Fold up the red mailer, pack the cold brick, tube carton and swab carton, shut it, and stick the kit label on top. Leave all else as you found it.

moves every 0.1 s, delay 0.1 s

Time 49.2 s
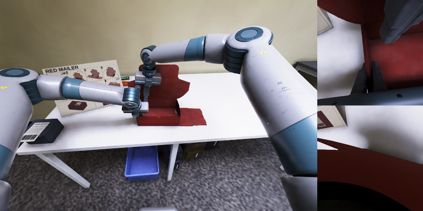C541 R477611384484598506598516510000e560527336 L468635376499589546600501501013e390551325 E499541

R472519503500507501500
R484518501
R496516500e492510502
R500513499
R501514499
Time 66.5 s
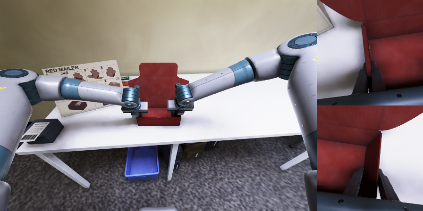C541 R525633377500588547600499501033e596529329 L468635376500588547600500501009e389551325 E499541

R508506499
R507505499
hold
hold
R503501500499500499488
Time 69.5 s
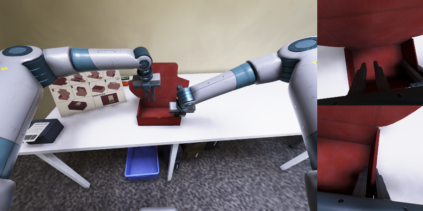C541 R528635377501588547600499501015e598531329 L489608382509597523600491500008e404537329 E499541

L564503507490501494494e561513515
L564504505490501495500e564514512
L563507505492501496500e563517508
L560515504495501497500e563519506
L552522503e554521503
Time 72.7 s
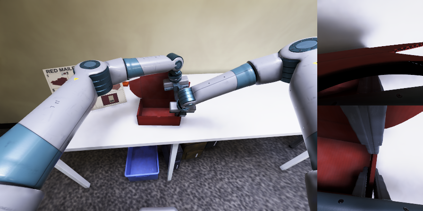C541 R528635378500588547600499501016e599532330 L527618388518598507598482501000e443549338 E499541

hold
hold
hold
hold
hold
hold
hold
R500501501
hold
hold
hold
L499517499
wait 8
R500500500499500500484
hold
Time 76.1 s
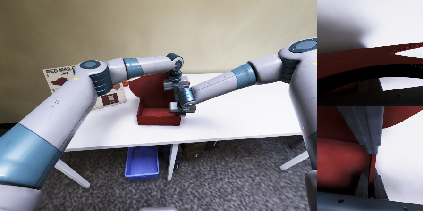C541 R528635378500588547600500500009e599532330 L527618388518598507598482501000e443549338 E499541

hold
hold
hold
hold
R500500500500500500510
R500500500500500500506
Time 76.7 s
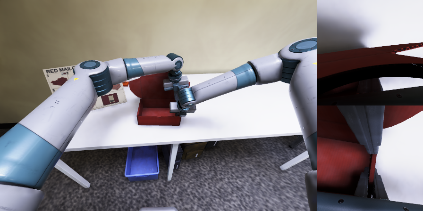C541 R529635378501588547600499501012e599532330 L528618388518598507598482501000e444549338 E499541

L499519499
hold
hold
R500501501
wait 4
R500500500 L498505499
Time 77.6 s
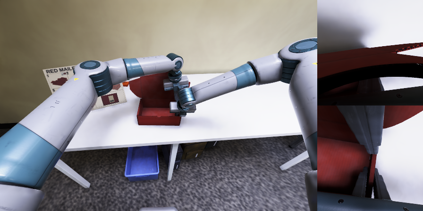C541 R529636378501588547600499501016e599532330 L528618388518598507598481501000e444549338 E499541

L498493499
L499491499
hold
L499493497
hold
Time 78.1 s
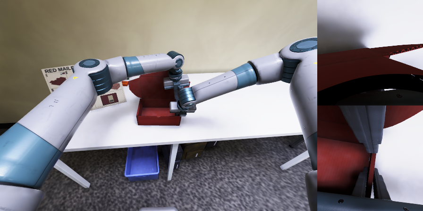C541 R528636377500588547600499501016e599532328 L527616386517598507599483501000e443548336 E499541

hold
hold
hold
hold
L498499498
hold
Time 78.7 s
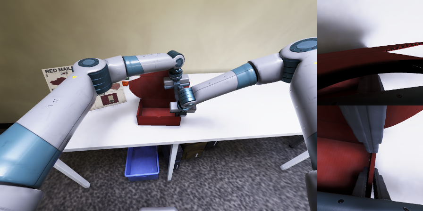C541 R528636377500588547600499501016e599532328 L527616386517598507599483501000e443547336 E499541

hold
hold
R499499499500500499520 L481489492500502501500
R499496499 L463480486500504502500e465487499
R499479499e500486496 L448473481500506502500e451480497
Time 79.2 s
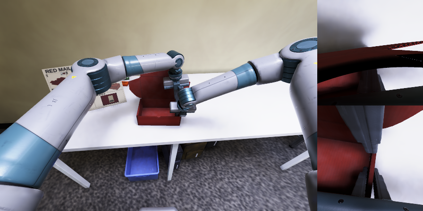C541 R528636377501588547600499501030e598532328 L526615386517598507599483500000e441547336 E499541

R499460499500500500500e503473490 L444472480499506503500
R499446499499500500500e505464486 L442473480499506503500
R501443497496500500500e507463483 L442474481498506503513
R508446491491500500500e513466480 L441476482498507503500
R518452484486500500500 L441477483498507504515
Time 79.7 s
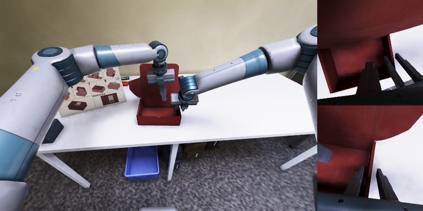C541 R529620377501589546600499501036e600521324 L503604378514599506599487492012e419538334 E499541

R530463475482500500500 L441476484499506504500
R539473469480500501500 L442473485499506504513
R546481465480500501500 L443470487499506504500
R548484463480500500500 L444467489498507504514
R549485462480500500500e533504476 L446464491498507504500e468483481
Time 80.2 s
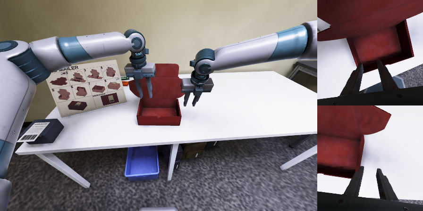C541 R541605368500597524600500501036e613513314 L479594372509599504598491483040e399533327 E499541

R546486464481500500500e528504479 L447462492498506503513
R532490474486500500500 L448460492499506503500
R517495486 L448460493499506503513
L448460494499506504500
L448461494499506504514
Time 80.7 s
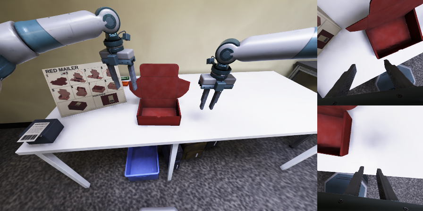C541 R557600356499600501600501501036e625515305 L456578369505600502596495473080e385526318 E499541

L449461493499506504500e482483481
L452462493499506504500e485476478
L466473495e491478483
L482485497
R500499499 L494495499500501501500
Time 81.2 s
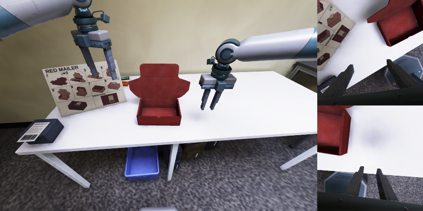C541 R558600355500600500600500501036e625515305 L436562367501600500594499465094e377518309 E499541

hold
hold
L500499498
hold
hold
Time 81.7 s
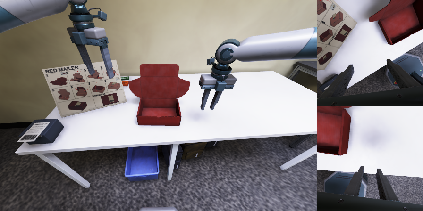C541 R558600355500600500600500501036e625515305 L435561367500600500594500465094e377516308 E499541

R501498498 L501499498
hold
hold
R500499499
hold
hold
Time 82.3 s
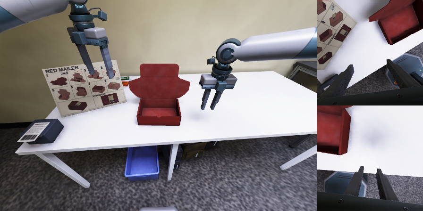C541 R558600355500600500600500501036e625515305 L435561366500600500594500465094e377516308 E499541

E508501
L500499499 E532504
E566508
E596511
E612513
E608512
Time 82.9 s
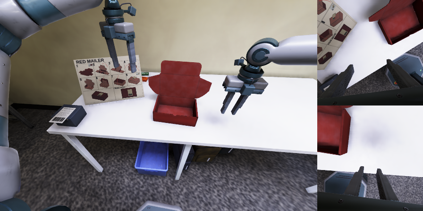C543 R585599339500600500598500479036e639514275 L468561377500600500583500445094e398516333 E512542

E585510
hold
hold
hold
hold
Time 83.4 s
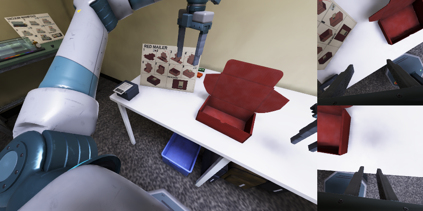C546 R622598294500600500581500441036e646513214 L531560377500600500554500416094e449515365 E535545

hold
hold
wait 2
B499503498
B498507495
B496512492
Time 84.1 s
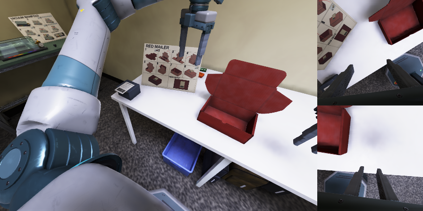C546 R623599293500600500580500441036e646513213 L532560377500600500553500415094e450515365 E536545

B494516490
B493521487
B492525484
B490529480
B489533478
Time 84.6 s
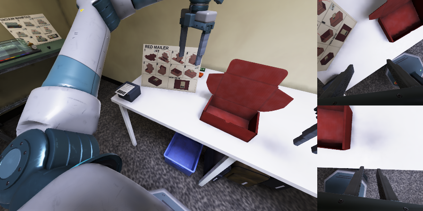C546 R623598293500600500580500441036e646513213 L532559377500600500553500415094e450514366 E536545

B488537476
B486540473
B485544470
B485548468
B484551467
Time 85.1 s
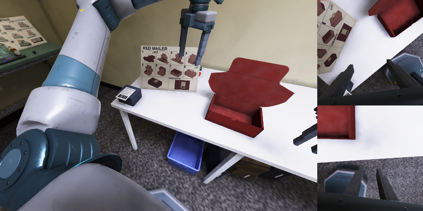C546 R623598293500600500580500441036e648513214 L532559377500600500553500415094e451515364 E536545

B483554465
B482557462
B481560460
B480562459
B480564458
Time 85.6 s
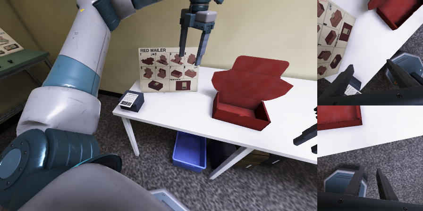C546 R623598293500600500580500441036e649513215 L532560377500600500553500415094e451515364 E536545

B480566457
B479568456
B479569454
B478570454
B478571454
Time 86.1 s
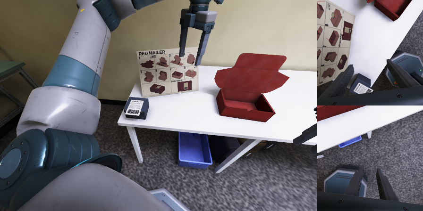C546 R623598293500600500580500441036e650513215 L532560377500600500553500415094e452515364 E536545

B478571453
B478571453
B478571453
B479571453
B479570454
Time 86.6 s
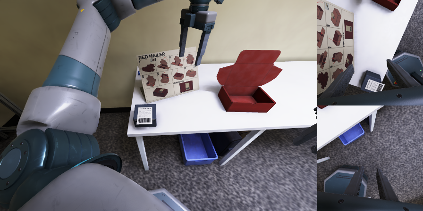C546 R623598294500600500580500441036e650513215 L532560377500600500553500415094e452515364 E536545

B478569455
B479568455
B480567456
B480565457
B480562459
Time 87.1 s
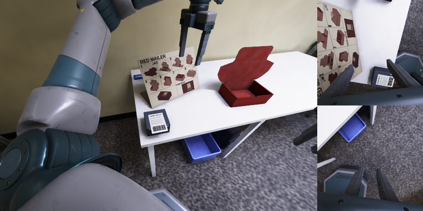C546 R623598294500600500580500441036e650513215 L532560377500600500553500415094e452515364 E536545

B481560461
B482558462
B483555463
B483551466
B484548468
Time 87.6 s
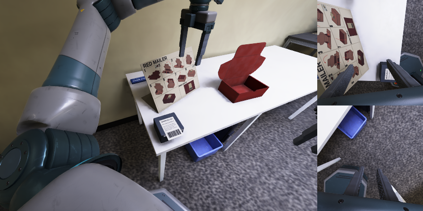C546 R623598293500600500580500441036e649513214 L532560377500600500553500415094e452515364 E536545

B486545470
B487542473
B487538475
B489533477
B490529480
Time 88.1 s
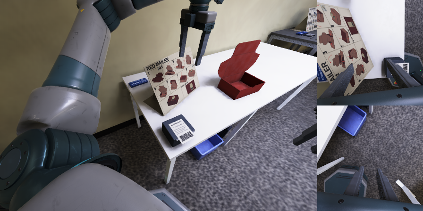C546 R623598293500600500580500441036e648513214 L532560377500600500553500415094e451515364 E536545

B491525484
B493522486
B495517489
B496512491
B497508495
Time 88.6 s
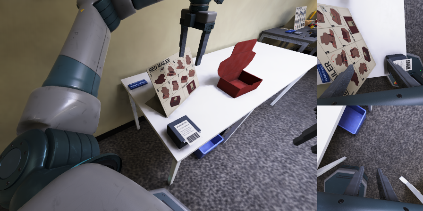C546 R623598293500600500580500441036e647513213 L532560377500600500553500415094e451515365 E536545

hold
hold
hold
L484491512
L466484525e477491495
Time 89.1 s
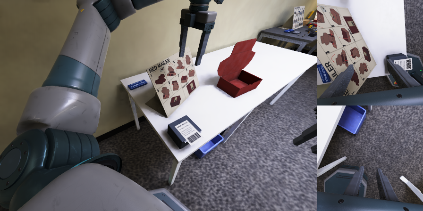C546 R623598293500600500580500441036e646513213 L532560377500600500553500415094e450515365 E536545

L452479536e468488493
L448480539e467484490
L447483540e470491493
L448488541e473498495
L447492541e475500496
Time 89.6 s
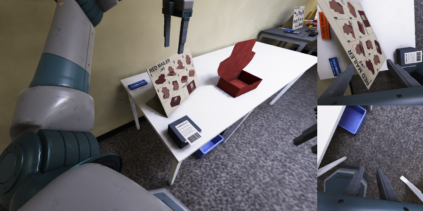C546 R623598293500600500580500441036e646513213 L512552393500600500553499415094e438510363 E536545

L447496542501499501500e477499495
L446497542e480501496
L446499541e483505498
L447505540501499500500e485510501
L449512539e486513502
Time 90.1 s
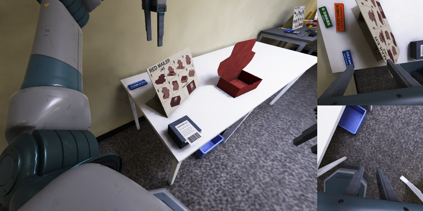C546 R623598293500600500580500441036e646513213 L490551411500600500554500416094e427511361 E536545

L453525536e485518504
L459536532
L466547526
L473555521500499501500
L477559517
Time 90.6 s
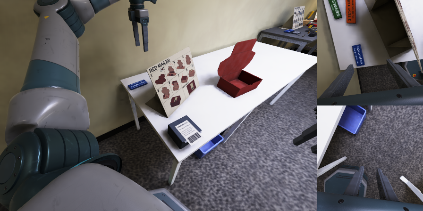C546 R623598293500600500580500441036e646513213 L472565425500600500554500416094e420519362 E536545

L480561515e487527503
L481561514
L481561513
L481562513
L481562513
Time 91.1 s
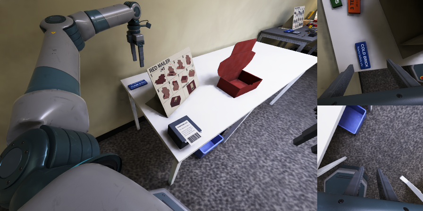C546 R623598293500600500580500441036e646513213 L463592432500600499555500416094e414531363 E536545

L483562512
L485563510
L489564507
L494561504
L498543501e504516503
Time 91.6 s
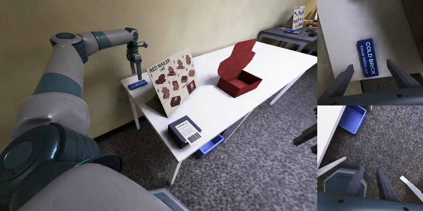C546 R623598293500600500580500441036e646513213 L457616437500600499555499416094e412544365 E536545

hold
L500505499
hold
hold
hold
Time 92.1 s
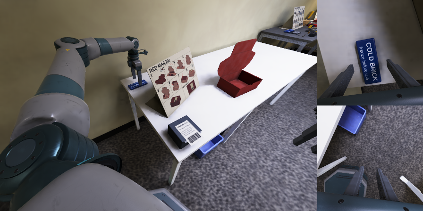C546 R623598293500600500580500441036e646513213 L456628437500600500555500416094e412547366 E536545

hold
hold
L502498498
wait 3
L500498499
hold
hold
L499510499501498500487
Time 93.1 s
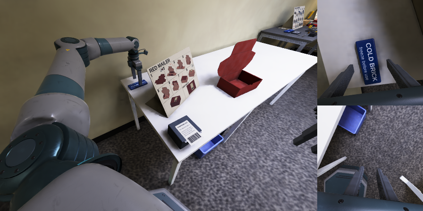C546 R623598293500600500580500441036e646513213 L457628437500600500555500416094e412547366 E536545

L498521499501496500500
L498526498
L499520499
L500511499
hold
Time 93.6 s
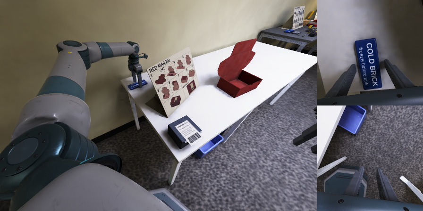C546 R623598293500600500580500441036e646513213 L456635437500600500558500418081e412551366 E536545

hold
L500499499500500499469
hold
hold
hold
